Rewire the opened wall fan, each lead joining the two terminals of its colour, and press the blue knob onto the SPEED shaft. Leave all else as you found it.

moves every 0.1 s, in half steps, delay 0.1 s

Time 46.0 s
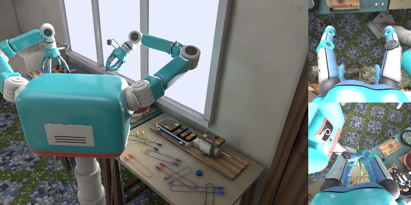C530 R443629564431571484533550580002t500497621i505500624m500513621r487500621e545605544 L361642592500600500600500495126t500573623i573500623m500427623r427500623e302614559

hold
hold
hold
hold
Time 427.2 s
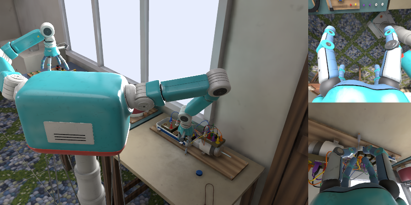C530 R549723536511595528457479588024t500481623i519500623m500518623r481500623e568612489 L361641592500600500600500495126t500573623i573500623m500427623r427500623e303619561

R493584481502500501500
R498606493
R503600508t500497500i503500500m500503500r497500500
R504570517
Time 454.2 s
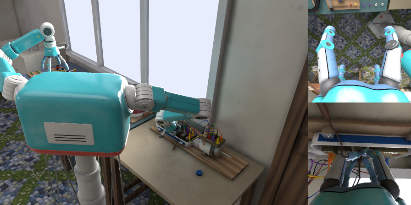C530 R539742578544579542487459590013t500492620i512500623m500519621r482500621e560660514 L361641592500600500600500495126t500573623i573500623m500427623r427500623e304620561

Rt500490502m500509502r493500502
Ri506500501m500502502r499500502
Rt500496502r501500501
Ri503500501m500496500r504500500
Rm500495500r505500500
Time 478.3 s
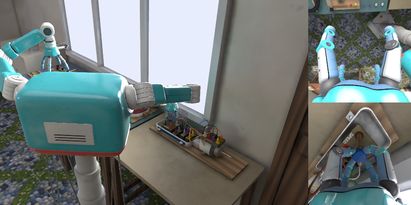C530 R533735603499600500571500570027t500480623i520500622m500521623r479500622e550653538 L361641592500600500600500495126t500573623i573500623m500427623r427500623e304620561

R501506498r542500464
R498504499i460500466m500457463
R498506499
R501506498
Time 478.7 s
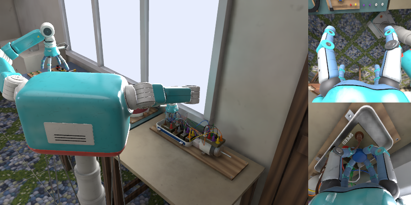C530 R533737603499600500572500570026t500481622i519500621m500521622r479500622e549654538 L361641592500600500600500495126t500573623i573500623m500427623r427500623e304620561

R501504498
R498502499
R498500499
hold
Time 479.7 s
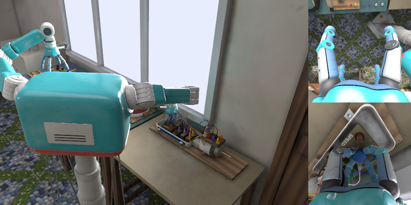C530 R534740603500600500572500570026t500481622i519500621m500521622r479500622e548655539 L361641592500600500600500495126t500573623i573500623m500427623r427500623e304620561

R498512499
R498516499
R498522499
R498526499
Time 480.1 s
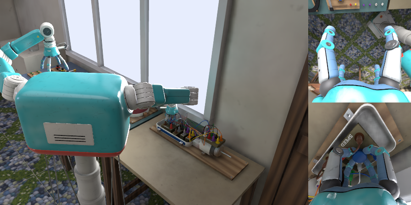C530 R534740603500600501572500570026t500481622i519500621m500521622r479500622e548656539 L361641592500600500600500495126t500573623i573500623m500427623r427500623e304620561

hold
hold
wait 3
R498514499
R498504499
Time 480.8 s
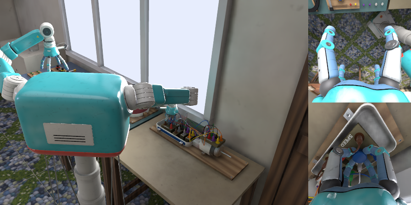C530 R534740603500600501572500570026t500481622i519500621m500521622r479500621e548656539 L361641591501600500600500495126t500573623i573500623m500427623r427500623e304620561

R498500499
R498496499500500500500
R498494499
hold
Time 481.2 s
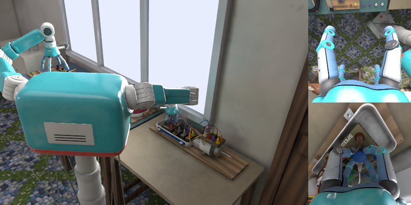C530 R534740603500600500572500570026t500481622i519500621m500521622r479500622e548655539 L361641592500600500600500495126t500573623i573500623m500427623r427500623e304620562

R498496499
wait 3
R501496498t500531477i461500467m500458464r541500466
Rt500524485i469500478m500465476r533500477
Rt500506496i489500495m500487494r512500494
Rt500492501i507500502m500505501r494500501
Rt500490501i509500502m500508501r492500501
Rt500490502i510500502m500509501r491500502
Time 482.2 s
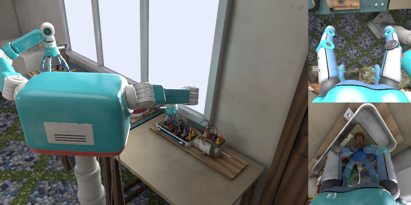C530 R534740603500600500571500570035t500475622i524500622m500524623r476500622e548655539 L361641592500600500600500495126t500573623i573500623m500427623r427500623e304620562

Rt500495501i507500501r494500501
Rt500499500i502500500m500502500r498500500
hold
Rt500501500m500499500r501500500
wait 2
R498480499
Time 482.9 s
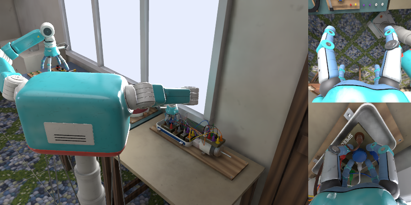C530 R534740603500600500572500570044t500471623i529500623m500529623r471500623e548655539 L361641592500600500600500495126t500573623i573500623m500427623r427500623e304620561

R498456499
R500420500
R501392498e528438490
R500380497
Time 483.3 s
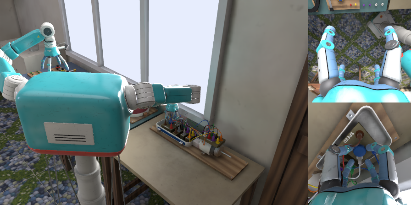C530 R534728603500600500572500570044t500471623i529500623m500529623r471500623e553647537 L361641592500600500600500495126t500573623i573500623m500427623r427500623e304620562

R500388497
R500416500
R500446500
R501474498
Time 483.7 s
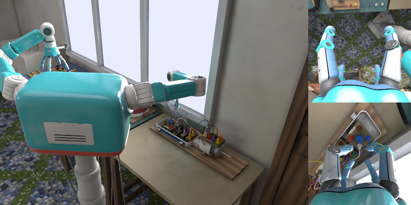C530 R534708603500600500572500570044t500471623i529500623m500529623r471500623e556638535 L361641592500600500600500495126t500573623i573500623m500427623r427500623e304620561

hold
R500498497
hold
R498498496
R489496485
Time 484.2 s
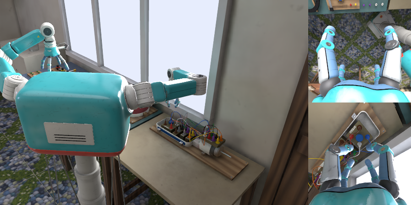C530 R534706603500600500572500570044t500471623i529500623m500529623r471500623e556638535 L361641592500600500600500495126t500573623i573500623m500427623r427500623e304620561

R477494469
R459492441
R443490416
R444492396
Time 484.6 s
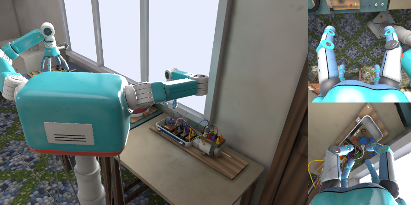C530 R527705594500600500572500570044t500471623i529500623m500529623r471500623e560636529 L361641592500600500600500495126t500573623i573500623m500427623r427500623e304620561

R455494387e527470447
R476500378
R495504377
R517510377
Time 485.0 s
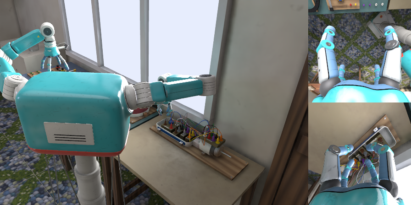C530 R519705570500600501572500570044t500471623i529500623m500529623r471500623e566629515 L361641592500600500600500495126t500573623i573500623m500427623r427500623e304620562

R532512380
R541514382
R543516386
R540516392
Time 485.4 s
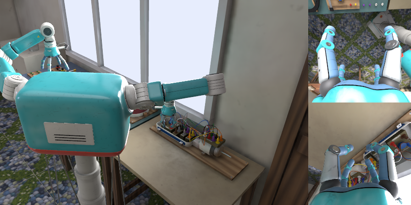C530 R526708544500600501572500570044t500471623i529500623m500529623r471500623e568616496 L361641592500600500600500495126t500573623i573500623m500427623r427500623e304620562

R538512404
R527508429
R517504456
R510502479
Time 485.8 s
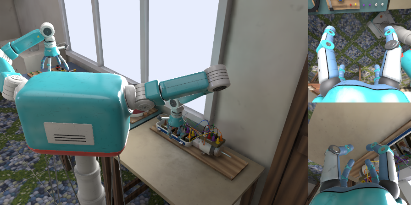C530 R533711526500600500572500570044t500471623i529500623m500529623r471500623e565605487 L361641592500600500600500495126t500573623i573500623m500427623r427500623e304620562

hold
hold
hold
hold
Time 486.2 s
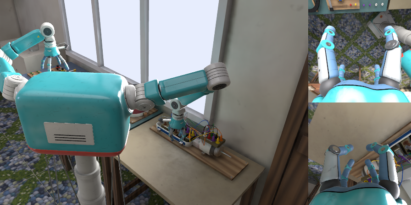C530 R534711525500600500571500570044t500471623i529500623m500529623r471500623e565605486 L361641592500600500600500495126t500573623i573500623m500427623r427500623e304620561

hold
hold
hold
hold
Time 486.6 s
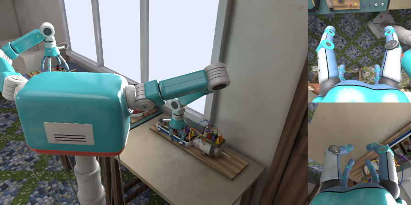C530 R534711525500600500571500570044t500471623i529500623m500529623r471500623e565605486 L361641592500600500600500495126t500573623i573500623m500427623r427500623e304620561

hold
hold
hold
hold
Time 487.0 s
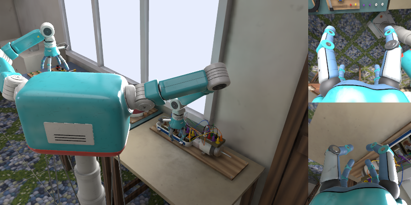C530 R534711525500600500571500570044t500471623i529500623m500529623r471500623e565605486 L361641592500600500600500495126t500573623i573500623m500427623r427500623e304620561

done
